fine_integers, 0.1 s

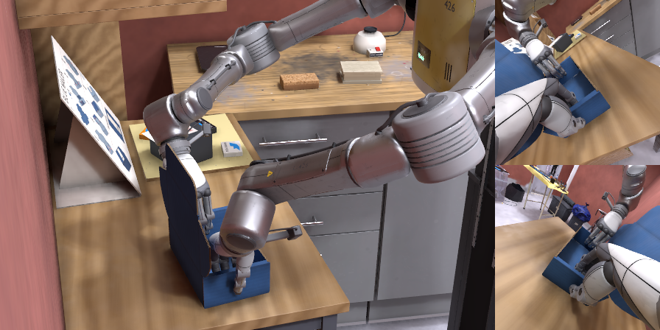R 634 -3 44, -1 8 -100, -15 99 9, 18, tips 17 38 132, 25 72 135, 6 72 135, -11 72 131. L 610 207 37, 0 0 -100, -8 100 0, 4, tips 17 -42 133, 25 -62 135, 6 -62 134, -11 -62 131. Base. Camera 896 1332 911, -23 -85 -47, -96 27 -1
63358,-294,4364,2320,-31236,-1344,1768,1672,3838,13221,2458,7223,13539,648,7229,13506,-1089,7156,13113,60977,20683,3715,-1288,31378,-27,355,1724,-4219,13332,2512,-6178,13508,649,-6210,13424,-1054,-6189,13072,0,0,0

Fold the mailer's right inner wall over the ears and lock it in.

63461,-477,4468,2305,-31063,-2891,106,1674,4550,13020,2356,6332,13334,648,6786,13403,-1090,7017,13113,60968,20772,3576,-1299,31376,18,0,1323,-7109,12027,2213,-4400,12722,602,-5443,13054,-1054,-5741,12941,18,5,2
